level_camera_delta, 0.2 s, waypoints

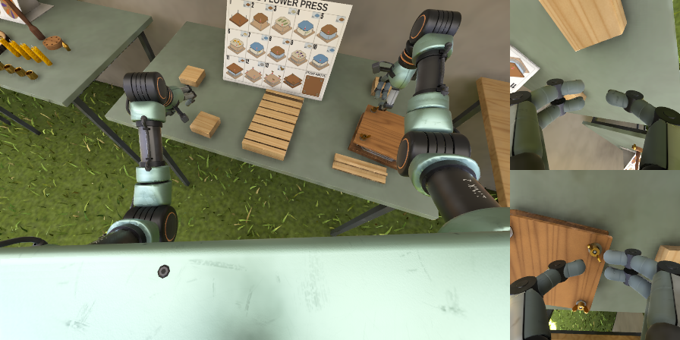R 420 517 512, 0 100 0, 22 0 98, 21, tips 0 -20 130, 12 18 130, -12 19 131. L -251 527 509, -1 82 58, -80 34 -50, 24, tips 0 22 129, 12 -20 131, -12 -20 130. Base. Camera 613, 0 90 45, 100 0 0

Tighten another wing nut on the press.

R497484507500500500501t500500500i500500499m500500499 L500500500500500500501t500500500i500500500m500500500 B500500500
